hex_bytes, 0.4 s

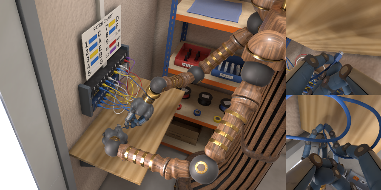R -13 1053 940, -47 86 -20, 60 14 -79, 0, tips 0 18 152, 23 -1 179, 0 -24 111, -17 0 179. L -92 1146 961, -3 60 80, -31 75 -58, 0, tips 0 -33 117, 11 0 180, -1 8 149, -11 0 180. Base. Camera 1254, 3 66 75, 100 -5 0

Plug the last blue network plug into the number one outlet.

8748F460A95E7EB65DFFF8007F6814800800800800800800800800800800800800800800800FFF800800800800800800800800800800800800800800800
